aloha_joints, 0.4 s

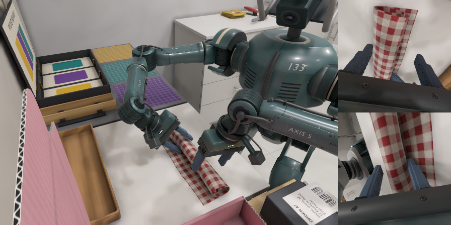R joints 89 40 -94 86 -45 91 -19, 405 -120 37, -57 45 -69, 65 -26 -71, 46. L joints 96 26 -86 101 95 -79 -38, 452 11 79, 10 -26 -96, 91 -37 19, 77. Torso joints 241. Base. Camera 833 231 553, -58 -57 -58, -69 72 0
[1.682, 0.457, -1.510, 1.758, 1.664, -1.382, -0.669, 0.70, 1.546, 0.698, -1.647, 1.494, -0.779, 1.581, -0.340, 0.42, 0.241, 0.000, 0.000, 0.000]

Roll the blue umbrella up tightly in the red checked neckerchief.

[1.673, 0.439, -1.515, 1.759, 1.643, -1.366, -0.649, 0.70, 1.639, 0.718, -1.629, 1.472, -0.867, 1.617, -0.357, 0.55, 0.241, 0.000, 0.000, 0.000]
